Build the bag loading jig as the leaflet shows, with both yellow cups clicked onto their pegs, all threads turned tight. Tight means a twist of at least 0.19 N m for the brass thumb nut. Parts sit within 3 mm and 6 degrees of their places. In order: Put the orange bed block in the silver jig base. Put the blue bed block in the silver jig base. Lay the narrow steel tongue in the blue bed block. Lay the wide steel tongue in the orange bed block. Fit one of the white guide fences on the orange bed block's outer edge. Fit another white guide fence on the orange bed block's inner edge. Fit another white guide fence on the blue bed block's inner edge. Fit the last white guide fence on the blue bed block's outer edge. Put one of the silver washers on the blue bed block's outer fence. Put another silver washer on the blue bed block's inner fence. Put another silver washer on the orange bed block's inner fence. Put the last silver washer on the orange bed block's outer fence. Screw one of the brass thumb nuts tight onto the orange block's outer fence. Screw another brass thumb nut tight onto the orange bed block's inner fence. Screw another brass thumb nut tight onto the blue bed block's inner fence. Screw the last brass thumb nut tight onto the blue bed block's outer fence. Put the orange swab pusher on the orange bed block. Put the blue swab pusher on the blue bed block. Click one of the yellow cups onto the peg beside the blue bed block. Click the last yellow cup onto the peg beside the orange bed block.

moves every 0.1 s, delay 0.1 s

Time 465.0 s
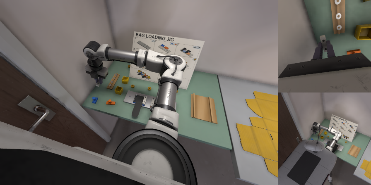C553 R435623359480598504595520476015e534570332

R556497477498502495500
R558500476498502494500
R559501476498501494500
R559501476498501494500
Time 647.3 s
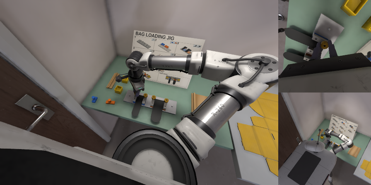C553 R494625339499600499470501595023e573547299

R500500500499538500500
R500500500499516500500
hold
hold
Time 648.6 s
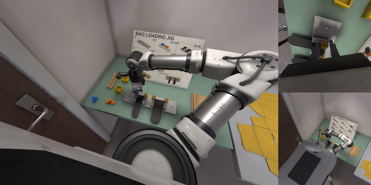C553 R494625339499600499472501596030e572545298

R500500501501437500500
R500499500501437500500
R500500500500437501500
R500500500500437500500
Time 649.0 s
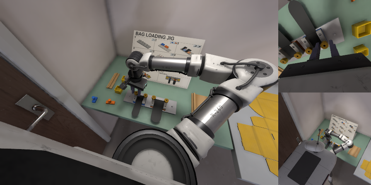C553 R494625339499600499408500539030e574551299

R500500500500437500500e503515502
R500500499501437500500
R500501500500437501500
R500500500500437501500
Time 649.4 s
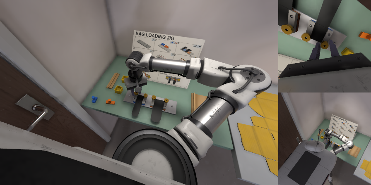C553 R494625339499600499412499453030e575557300

R500500500500437500500
R501500500501438500500
R500500500501437501500
R500500500500437501500
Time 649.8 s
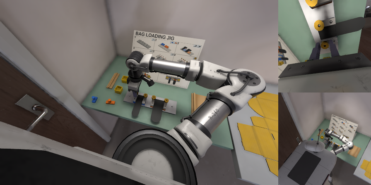C553 R494625339499600499480499402030e576561300

R500500500500437500500
R500500500500437500500e500511502
R500500500501437500500
R500500500500437500500
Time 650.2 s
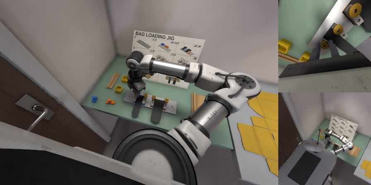C553 R494625339499600499564499423030e576565301

R500500500500437500500
R500500500500437500500
R500500500501437501500
R500500500500437501500
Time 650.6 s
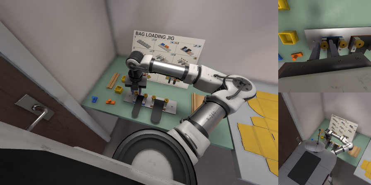C553 R494625339499600499600501501030e576568301

R500500500500437500500
R500500500500441500500
R500500500500462500500
R500500500500485500500
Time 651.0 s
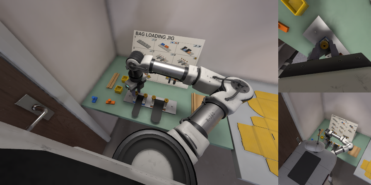C553 R494625339499600498566502575030e576570301

hold
hold
R500500500500500500470
hold
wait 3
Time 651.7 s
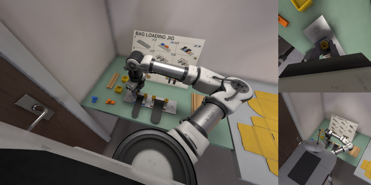C553 R494625339499600498562502578030e576571301

hold
R500500501500504500500e501505500
R500500501500525500500
R500500501500547500500
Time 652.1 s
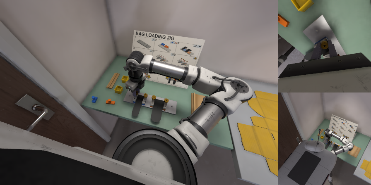C553 R494625339499600498562502578023e576571301

R500500501500560500500
R500500501500563499500
R500500501500564499500
R501500501499564499500
